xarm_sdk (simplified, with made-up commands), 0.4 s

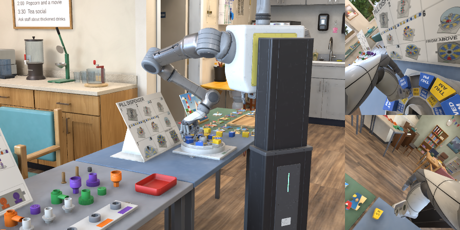R 486 -239 203, 0 0 -100, -72 -69 0, 35, tips 13 15 134, 16 86 135, 7 47 80, -11 43 71. L 340 206 70, 0 1 -100, 0 -100 -1, 22, tips 14 -24 134, 16 -74 135, 7 -49 68, -11 -46 60. Base. Camera -1527 1078 600, 90 -38 -20, -39 -92 0
right.set_servo_cartesian([485.7, -239.3, 202.7, 179.8, 0.2, -46.1])
right.set_gripper_position(290)
right.move_thumb(12.8, 15.2, 134.0)
right.move_index(16.3, 86.0, 135.0)
right.move_middle(7.0, 47.4, 80.0)
right.move_ring(-10.5, 43.3, 71.2)
left.set_servo_cartesian([340.2, 206.4, 69.9, -179.6, 0.0, -0.1])
left.set_gripper_position(176)
left.move_thumb(14.1, -23.5, 134.0)
left.move_index(16.2, -73.9, 135.0)
left.move_middle(6.7, -48.6, 67.7)
left.move_ring(-11.1, -46.4, 60.0)
base.move(0.0, 0.0, 0.0)

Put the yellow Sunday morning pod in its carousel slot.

right.set_servo_cartesian([488.7, -238.3, 192.8, 180.0, -0.2, -45.6])
right.move_thumb(13.0, 14.9, 134.0)
right.move_index(16.4, 86.2, 135.0)
right.move_ring(-10.5, 43.6, 70.5)
left.set_servo_cartesian([339.4, 213.5, 104.3, -179.6, 0.0, 2.4])
left.set_gripper_position(290)
left.move_thumb(13.0, -15.0, 134.0)
left.move_index(16.2, -85.5, 135.0)
left.move_middle(6.7, -47.6, 73.7)
left.move_ring(-11.0, -45.1, 67.5)
